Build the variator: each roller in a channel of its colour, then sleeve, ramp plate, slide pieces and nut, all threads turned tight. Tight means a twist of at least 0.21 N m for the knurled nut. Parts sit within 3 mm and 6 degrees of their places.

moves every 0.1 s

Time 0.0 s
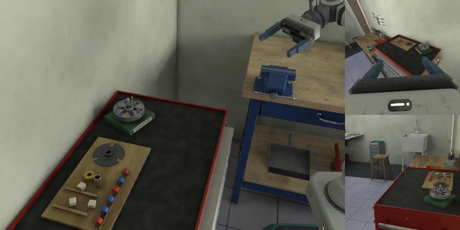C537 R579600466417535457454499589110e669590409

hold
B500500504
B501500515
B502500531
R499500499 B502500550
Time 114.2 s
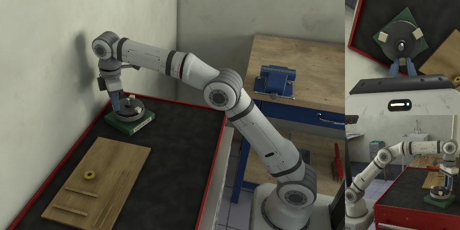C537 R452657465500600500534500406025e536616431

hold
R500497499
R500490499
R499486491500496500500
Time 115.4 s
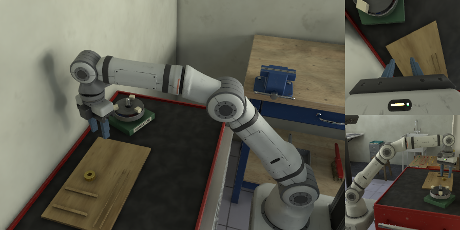C537 R444655425500600501581500441043e535613415

R491511449499478500500
R492513450500479500500
R492515453500480501500
R494515461499484500500
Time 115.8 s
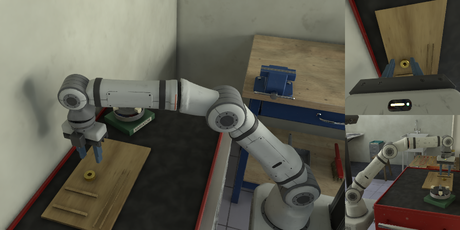C537 R441660405500600500595500468043e533614406

R495515472499488500500
R497512484500493500500
R499507494
R500502499
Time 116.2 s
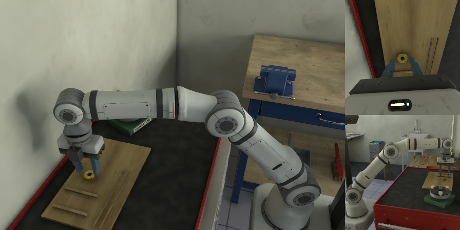C537 R440665399500600500597500476043e532616403

hold
hold
R500500500
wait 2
R501505501
R501510501
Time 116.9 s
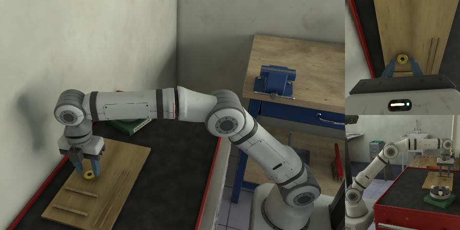C537 R440666399500600500597500476043e532615403

R501513501
R500513500500500500481
R500509500
hold
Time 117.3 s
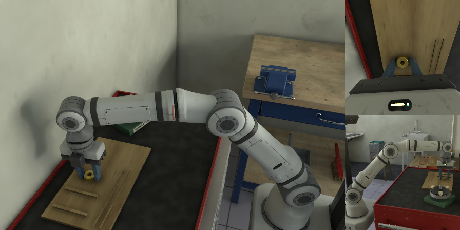C537 R440671399500600500597500476040e532615403

hold
hold
hold
hold
R501493501500499500504
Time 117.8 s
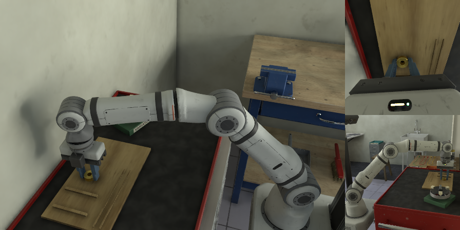C537 R440671399500600500597500476031e532615403

R502486504500498500500
R505478515500493501500
R508473528500487500500
R512472538499482500500
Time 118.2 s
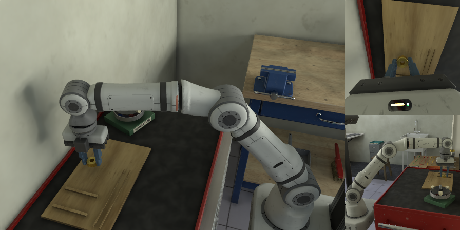C537 R442663405500600500599500486031e534613405

R513476542500480500500
R515479544500479500500
R515481545500479500500
R514483546500478500500
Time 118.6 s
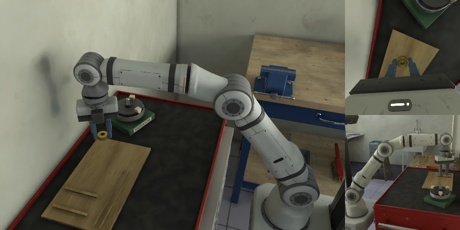C537 R448654423500600499599500516031e539610413

R514483547501478500500
R515485547501478500500
R515486547500477499500
R515488547500477500500
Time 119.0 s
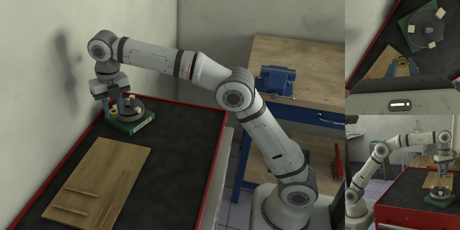C537 R454647443500600500588500547031e542609421

R515490547500477500500
R515492545500478500500
R513495542500480500500
R510501533501484500500
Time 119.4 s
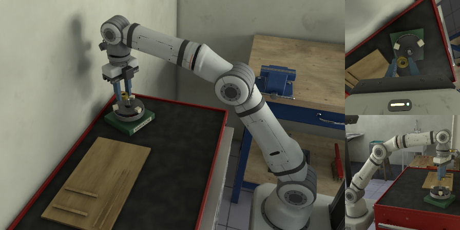C537 R461644464500600499567501575031e543610429

R507505523501489500500
R504505511500494500500
R502503504
hold
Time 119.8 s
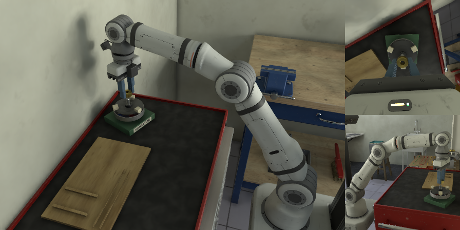C537 R462646468500600500561501580031e544610431

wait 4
R500500500
hold
hold
hold
R500503500
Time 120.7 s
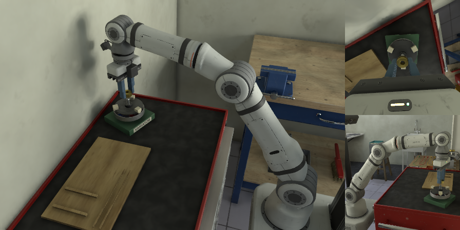C537 R462646468500600500561500579031e544610431

R500507500
R501509500
R501508499
R500508499
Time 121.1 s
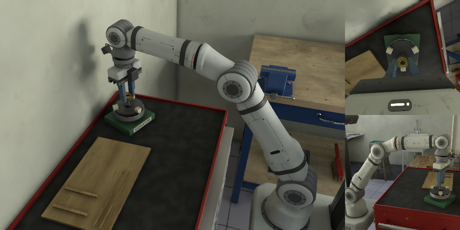C537 R462649468500600500561500579031e545609431

R500508500
R500508500
R500506500
R500504500
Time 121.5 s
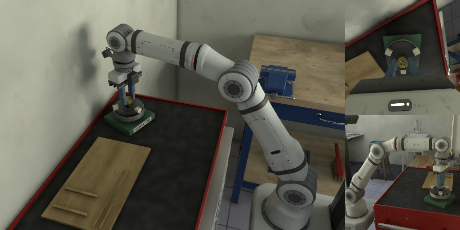C537 R462653468500600500561501579031e546609430

hold
hold
R500501499500523500500
R500501499500547500500
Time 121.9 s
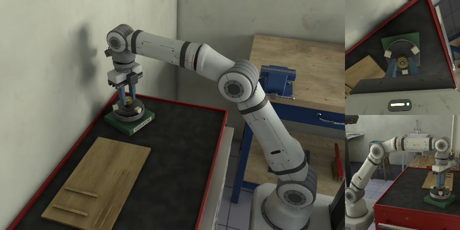C537 R462653468500600500576500565031e546608430

R500501499500557500500
R500501499500558500500
R500501499500558500500
R500501499500558500500
